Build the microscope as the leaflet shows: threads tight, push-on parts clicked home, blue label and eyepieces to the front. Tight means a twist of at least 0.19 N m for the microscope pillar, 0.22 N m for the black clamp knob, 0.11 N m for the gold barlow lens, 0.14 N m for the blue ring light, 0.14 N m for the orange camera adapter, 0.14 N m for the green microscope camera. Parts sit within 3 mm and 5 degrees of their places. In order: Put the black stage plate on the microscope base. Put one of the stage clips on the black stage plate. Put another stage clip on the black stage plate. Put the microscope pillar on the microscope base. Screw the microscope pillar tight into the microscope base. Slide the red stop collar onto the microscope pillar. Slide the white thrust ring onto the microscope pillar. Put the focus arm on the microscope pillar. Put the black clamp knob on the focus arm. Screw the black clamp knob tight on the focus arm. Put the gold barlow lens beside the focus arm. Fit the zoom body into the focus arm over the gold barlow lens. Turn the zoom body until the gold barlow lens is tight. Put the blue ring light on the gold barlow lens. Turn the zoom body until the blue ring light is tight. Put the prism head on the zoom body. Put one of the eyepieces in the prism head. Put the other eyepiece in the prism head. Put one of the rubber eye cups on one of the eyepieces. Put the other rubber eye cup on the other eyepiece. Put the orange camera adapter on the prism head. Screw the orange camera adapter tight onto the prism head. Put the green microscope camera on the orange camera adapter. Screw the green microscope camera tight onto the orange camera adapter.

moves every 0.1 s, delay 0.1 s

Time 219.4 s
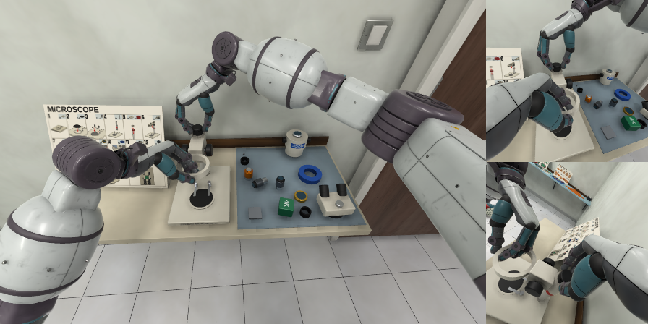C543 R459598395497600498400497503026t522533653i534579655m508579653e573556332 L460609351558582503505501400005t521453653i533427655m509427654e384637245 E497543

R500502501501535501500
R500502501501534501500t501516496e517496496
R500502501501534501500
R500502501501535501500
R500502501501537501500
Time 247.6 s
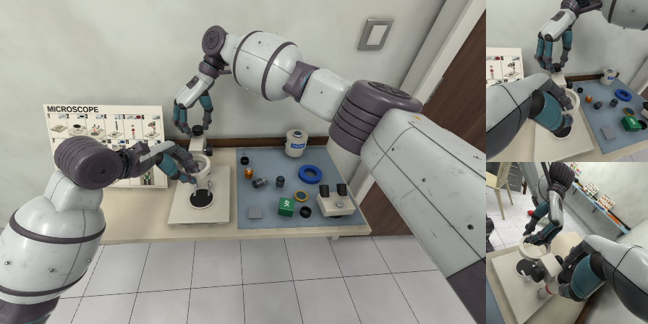C543 R459599394499600500415499447035t521530653i533586655m509586654e556552334 L461609351557582504506500400005t521453653i534427654m509428654e384637245 E497543

Rt500501500i500498500
R500500499500501500500t500505500i500494500m500496500
R500500499500502500500t500505500i500494500m500495500
R500500500500503500500t501500500i500493500m500495500 L501500499
R500500500500504500500i500499499m500495500 L501500499500499500500
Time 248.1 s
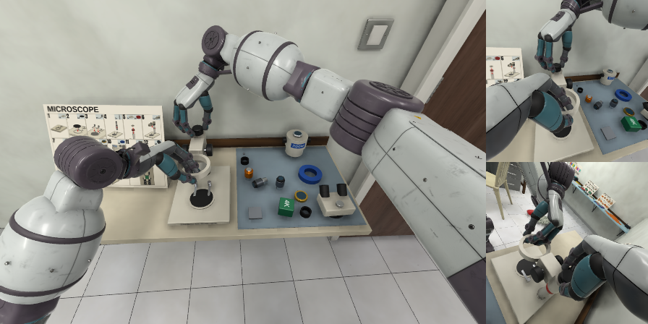C543 R459599394500600500414500448029t521532654i534582655m509583654e557552334 L461609351557582504506500400005t521453653i534427654m509428654e385637245 E497543

R500500500500509500500t501506499i500496499m500499500 Lt501487496i499507497
R501500500500516500500t501514497i499494498m499498499
R501500500500526501500t501519495i499491497m499495497e534498497
R501500501501536501500e544489495
R500499500501540501500t502517496i498490498m500494498
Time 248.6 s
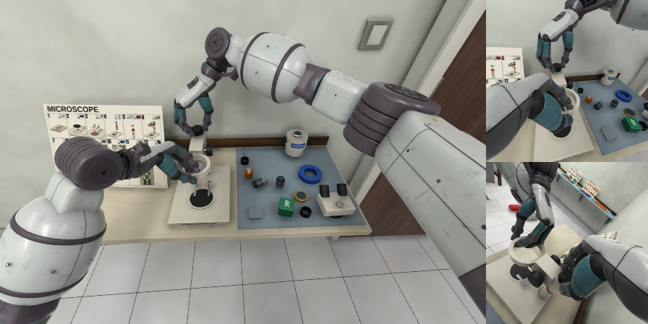C543 R459599394501600500404501472026t520534653i534580655m509580654e566552333 L461609351558582504507501400005t521453653i534427654m509428654e385637245 E497543

R500499500501539501500
R500499501501536501500i498489497e527480495
R500499501501534501500
R500499501501534501500e512472497
R500499501501533501500e506471498
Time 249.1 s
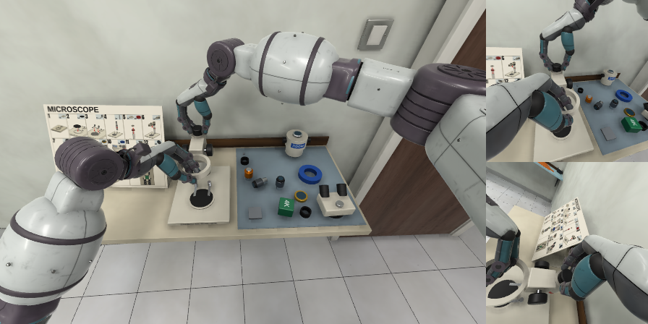C543 R459599394501600500408501540025t521534653i535579655m509579654e582543331 L461609351557582504507501400005t521453653i534427654m509427654e385637245 E497543

R501499501501533500500
R501499501500535500500
R500499501500536500500e485486503
R500499500501539500500
R500499500501544499500e468488506
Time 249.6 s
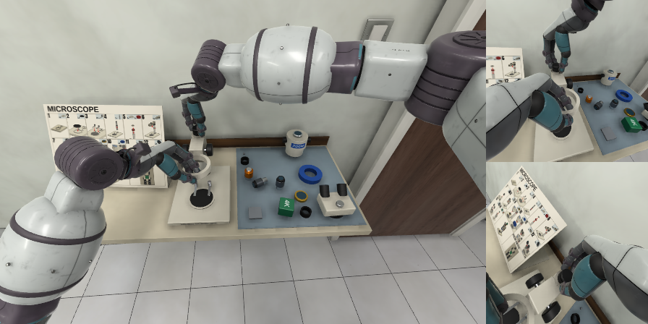C543 R459599394500600499450501587025t521533653i535579655m509579654e581532331 L461609351557582504507501400005t521453653i534427654m509427654e385637245 E497543

R500499500500548499500
R500499500500550499500e452496507
R501499500500551499500
R501499499500550498500e445503504
R500499499500541498500
